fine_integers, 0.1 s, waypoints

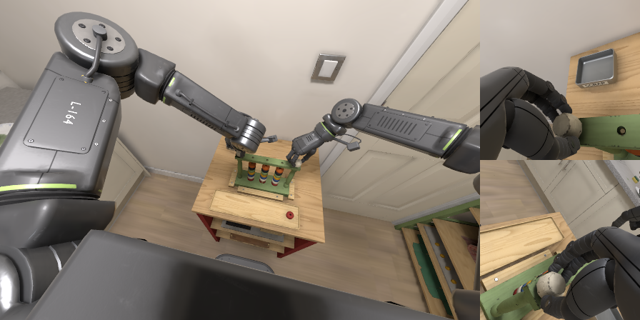R 483 -115 1012, 1 -1 -100, -42 91 -1, 21, tips 12 23 104, 20 57 105, 5 56 105, -9 36 47, -18 35 43. L 485 93 1010, -1 -1 -100, -84 -54 1, 21, tips 12 -22 104, 21 -55 105, 5 -55 105, -8 -36 47, -18 -35 43. Base. Head 12 54. Camera 126 16 1468, 57 12 -81, 21 -98 0
48281,-11521,101165,-6705,30653,-96,2085,1233,2284,10395,2048,5692,10546,498,5565,10450,-875,3635,4720,-1830,3492,4268,48508,9295,101020,27435,-15034,-25,2086,1221,-2181,10402,2052,-5518,10490,464,-5536,10488,-812,-3566,4725,-1834,-3460,4269,0,0,0,2098,9436

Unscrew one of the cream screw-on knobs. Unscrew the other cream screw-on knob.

48199,-11496,101103,-12067,29033,-66,711,1412,3654,10012,1915,4755,10315,500,5192,10353,-886,3658,4711,-1796,3492,4260,48566,9278,101091,29811,-9963,-53,687,1658,-3650,10002,1936,-4913,10341,457,-4810,10218,-819,-3584,4722,-1808,-3462,4262,21,-57,1,2039,9407
